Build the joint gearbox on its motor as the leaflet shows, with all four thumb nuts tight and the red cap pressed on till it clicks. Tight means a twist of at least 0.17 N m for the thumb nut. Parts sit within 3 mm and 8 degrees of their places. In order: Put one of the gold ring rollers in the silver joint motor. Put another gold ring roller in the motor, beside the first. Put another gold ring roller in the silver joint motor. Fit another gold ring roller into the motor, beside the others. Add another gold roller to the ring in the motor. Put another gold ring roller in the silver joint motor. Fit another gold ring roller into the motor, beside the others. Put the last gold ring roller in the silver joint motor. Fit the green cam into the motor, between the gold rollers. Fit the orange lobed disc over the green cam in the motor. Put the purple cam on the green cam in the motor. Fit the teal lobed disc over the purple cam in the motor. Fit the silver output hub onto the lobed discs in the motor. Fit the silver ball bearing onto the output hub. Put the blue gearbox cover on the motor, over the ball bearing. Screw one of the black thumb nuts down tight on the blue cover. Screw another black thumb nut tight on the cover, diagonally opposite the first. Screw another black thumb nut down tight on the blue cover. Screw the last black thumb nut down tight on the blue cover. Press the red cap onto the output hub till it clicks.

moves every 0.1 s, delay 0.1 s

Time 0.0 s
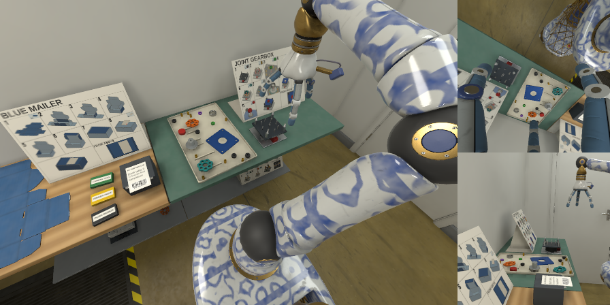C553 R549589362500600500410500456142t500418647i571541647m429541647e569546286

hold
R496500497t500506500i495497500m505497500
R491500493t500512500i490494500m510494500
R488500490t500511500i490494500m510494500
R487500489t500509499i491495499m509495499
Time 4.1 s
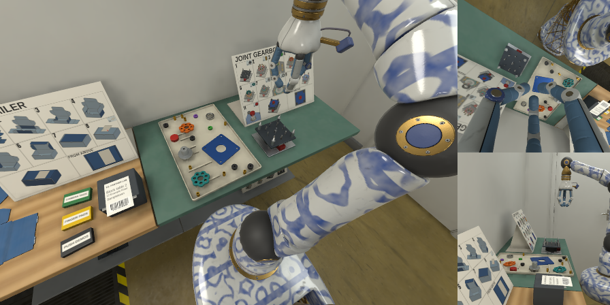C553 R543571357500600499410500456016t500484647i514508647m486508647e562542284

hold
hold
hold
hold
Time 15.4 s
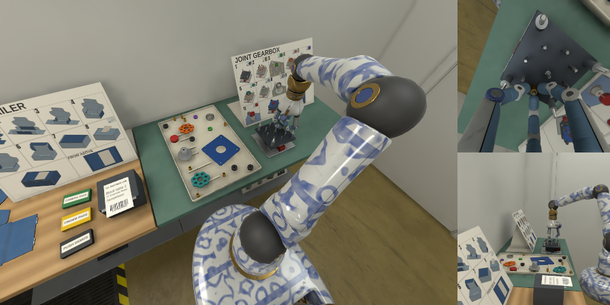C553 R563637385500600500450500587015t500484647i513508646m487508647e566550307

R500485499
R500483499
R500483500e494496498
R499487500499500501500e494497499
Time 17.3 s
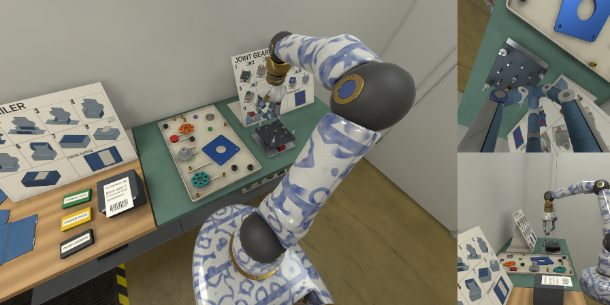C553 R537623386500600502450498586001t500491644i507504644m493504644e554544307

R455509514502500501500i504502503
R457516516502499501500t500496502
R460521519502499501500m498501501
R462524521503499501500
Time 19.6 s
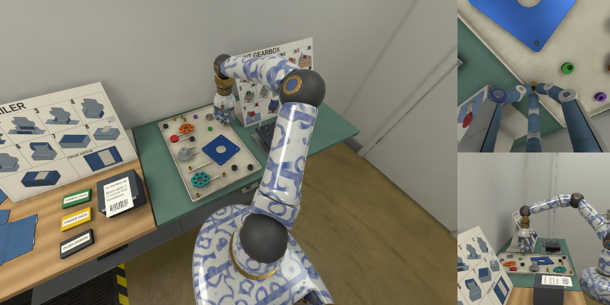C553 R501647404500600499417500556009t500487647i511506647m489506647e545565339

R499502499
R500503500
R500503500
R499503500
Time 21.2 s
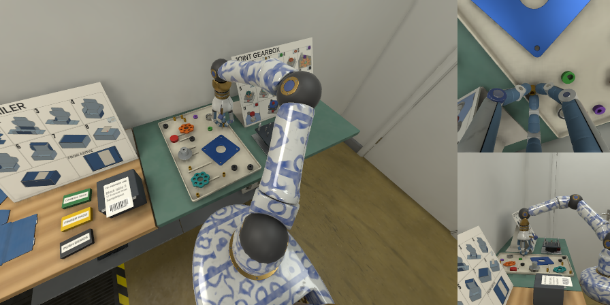C553 R499651403501600499417501555011t500486647i511506647m488507647e545566340

hold
Ri495497500
Rt500504498i496498497m505497497
Rt500505498i495497496m506496497
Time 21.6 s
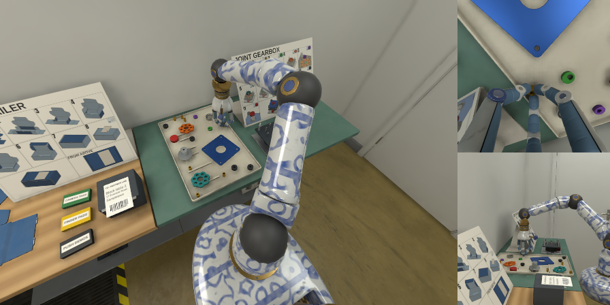C553 R499651403501600499417501555008t500486647i507504648m488507647e545566340

Ri497498497
Rm505497498
R500499500m504497498
R500494500
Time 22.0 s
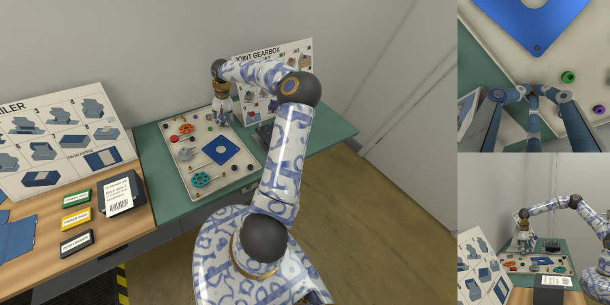C553 R499651403501600499417501555007t500487647i507504647m489507647e545566340

R501487499
R505477496500504500500
R511468492500509500500
R523467486500514500500e508476474
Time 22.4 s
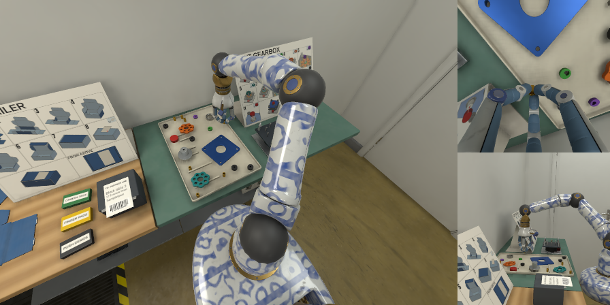C553 R501641401501600500420501560007t500487647i507504647m489507647e546561335

R533471480499518500500e511473467
R538473479499521500500m504496497
R540474481499522500500i496497497m505495497
R543475483499524500500t500505498i495497497
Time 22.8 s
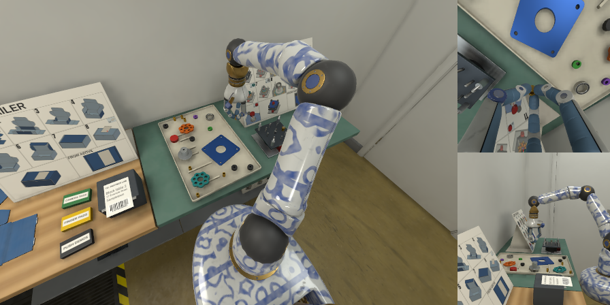C553 R517629393500600500442500581007t500487647i507504647m489507646e551550320

R544477486499525500500
R547484490499525500500i496497498
R550492493499524500500
R551497499500522500500e507498490
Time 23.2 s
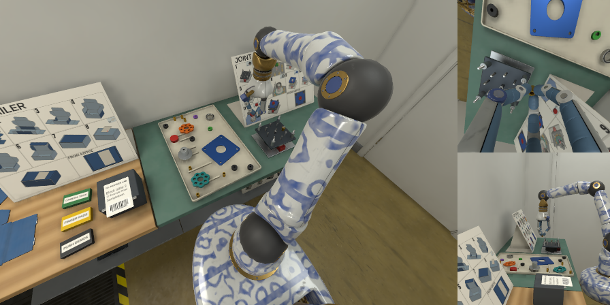C553 R537622388499600499476501597007t500487647i507504646m488507646e554545310

R549500503500520499500e508502496
R540506504500517499500e509505502
R530512505500513500500
R517513503500508500500
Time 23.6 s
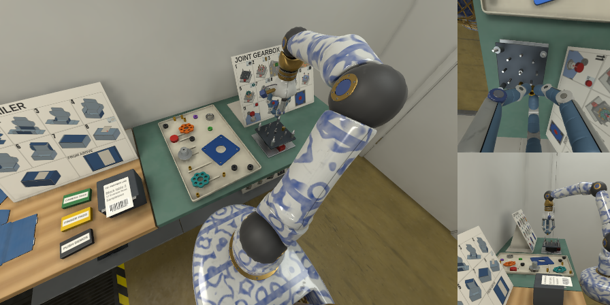C553 R554623389499600499500501600007t500487647i507504647m488507646e557546309

R507511502500505499500
R501506501
R500502500
hold
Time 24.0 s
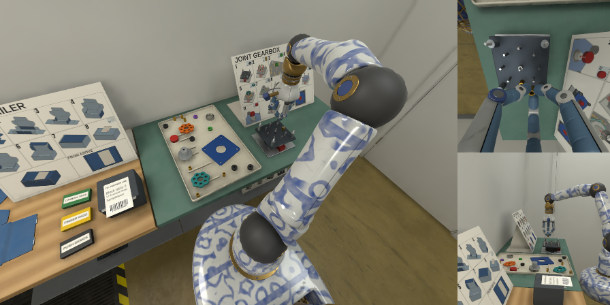C553 R557627390500600499506501600007t500487647i507504647m488507646e559548310

hold
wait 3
R499501501
R499503502i497496498
R499506501
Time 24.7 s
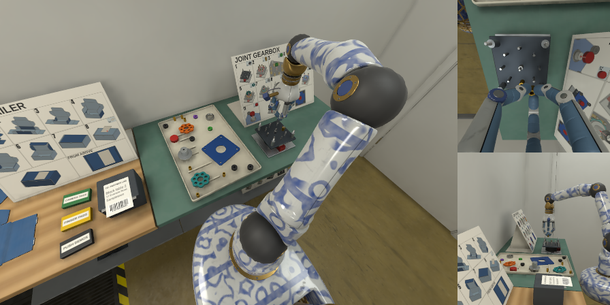C553 R557627390500600499506501600007t500487647i507504647m488507646e559548311

R500508500
R500509500
R500509500
R500509500
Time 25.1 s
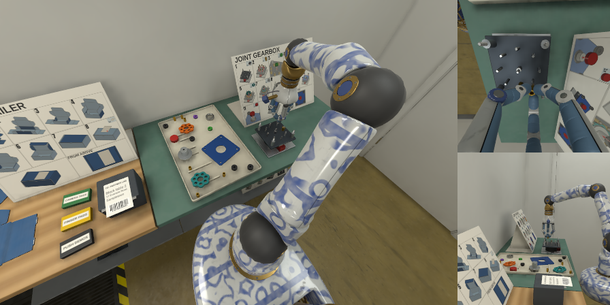C553 R557631391500600499506501600007t500487647i508504647m489506646e560549311

R500508500
R500508500
R500508500
R500508500
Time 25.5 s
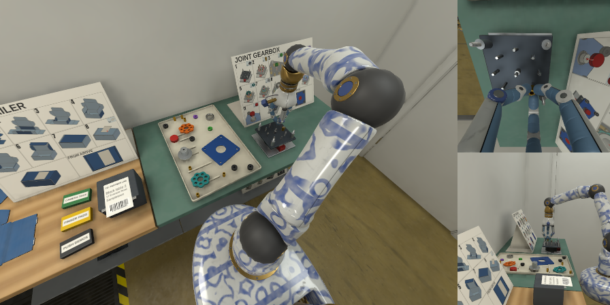C553 R557635391500600499506501600007t500487647i508504647m489506646e561550312

R500508500
R500507499i497498498m504497498e506504501
R501505499t500504498e507504501
Re504502501
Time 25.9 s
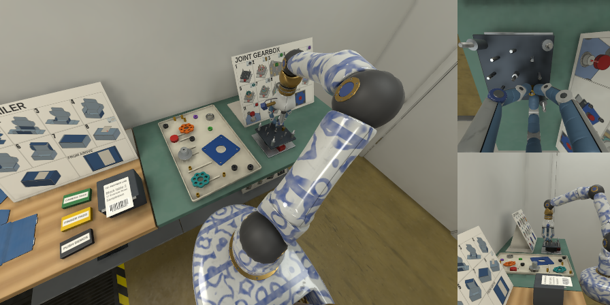C553 R557638391500600499506501600007t500487647i508504647m489507646e562551313

Rt500504498
Rt500505498i496497498
Ri495497497m504495497
Rt500504498i496498498m503496498
Rt500501499i499499499m501499499
Rt500499500i501500500m499500500
Rt500498500i501500500m499501500
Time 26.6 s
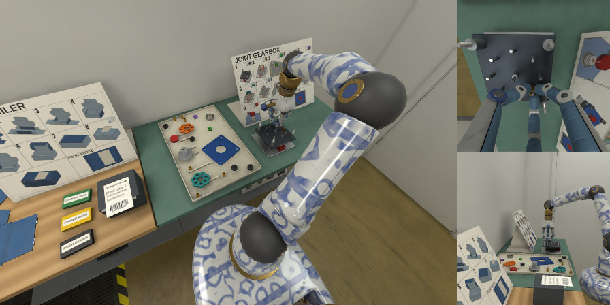C553 R557639390500600499506501600010t500486647i509505647m489508646e563552313

R500501500t500498500i502501500m498501500
Rt500497500i502501500m497501500
Rt500499500m498501500
Ri503502500m499500500
R500498500i503502500
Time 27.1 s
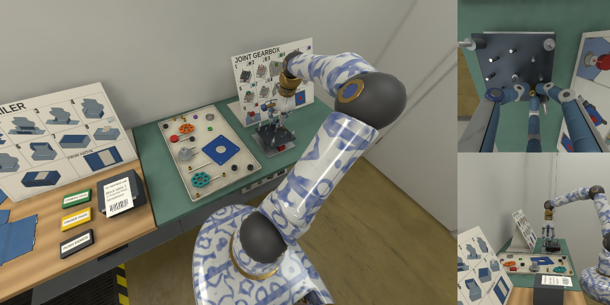C553 R557639390500600499506501600014t500484647i511506647m486509646e563552313

R500494500m500499500
R500487500
R499476499
R497468497
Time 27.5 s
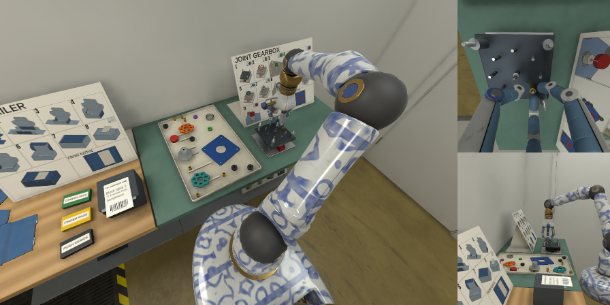C553 R557636390500600499506501600016t500484646i514508647m486508646e563551312

R490471491500501500500
R482479483
R474489474499502500500
R467498468499502500500e473480474
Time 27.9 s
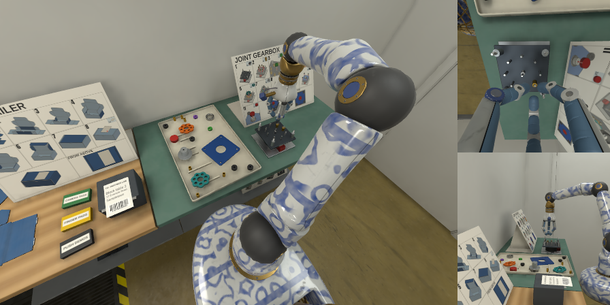C553 R551624385500600500507500600016t500484646i514508647m486508646e556544304

R464505466499502500500e469480473
R463510464499503501500e468483474
R465513465499503501500e466486475
R464514465500503501500
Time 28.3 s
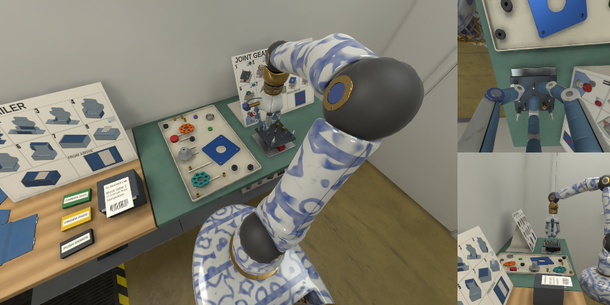C553 R538625372500600500511500599016t500484646i514508647m486508646e545537295

R464514466500502501500
R465515466499502501500
R465516466499503501500e433500475
R464515466500503500500e443505473
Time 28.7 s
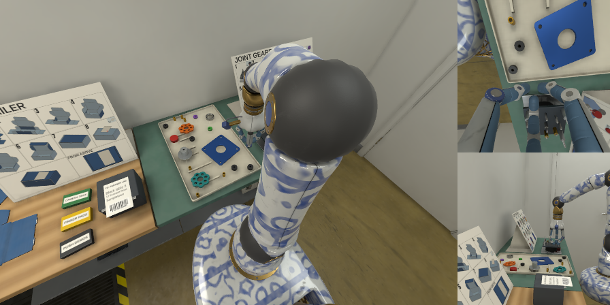C553 R520632355500600500515500599016t500484646i514508647m486508646e514533281

R465514466500502501500e456508470
R467515467499502501500e467509472
R473517473499502501500e481507480
R480518480
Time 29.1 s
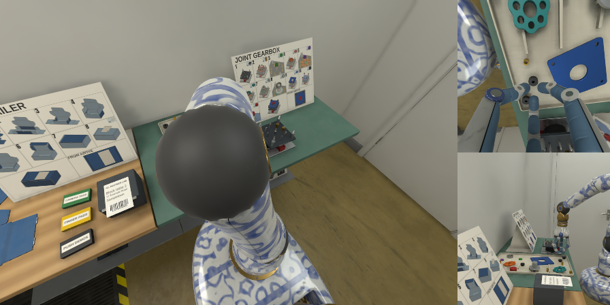C553 R507638342500600500518500598016t500484646i514508647m486508646e500536271

R489515489
R495511495
R498506498
hold
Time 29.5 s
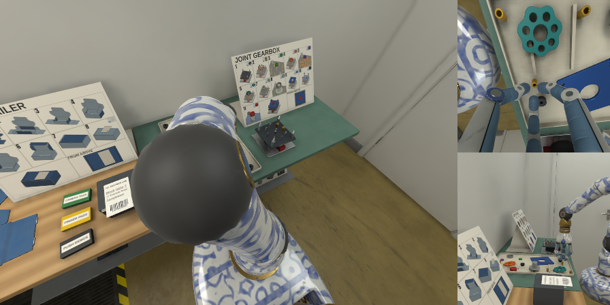C553 R501645336500600500519501598016t500484646i514508647m486508646e498537269

hold
hold
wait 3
R499503502500505500500
R499506502500510500500
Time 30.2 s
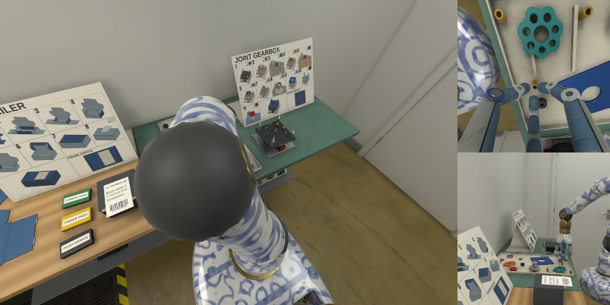C553 R501645336499600500520501598016t500484646i514508647m486508646e498537270

R499505502500507500500
R500503501
R500505500
R500507500
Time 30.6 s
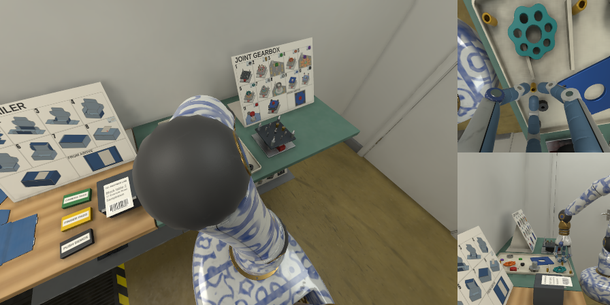C553 R500647337499600499528501596016t500484646i514508647m486508646e497537271

R500506500
R501505500
hold
R500501500
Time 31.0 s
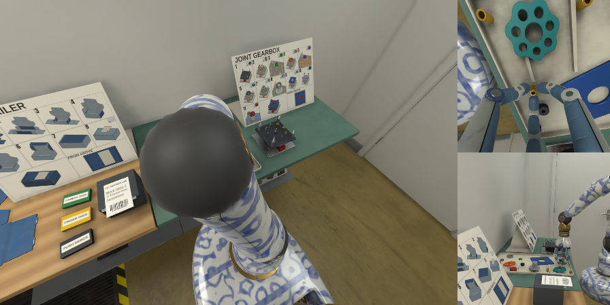C553 R500650337499600500528501596016t500484646i514508647m486508646e498537273

hold
hold
Rt500503500i496498499m502499500
Rt500505500i495497499m504498500
hold
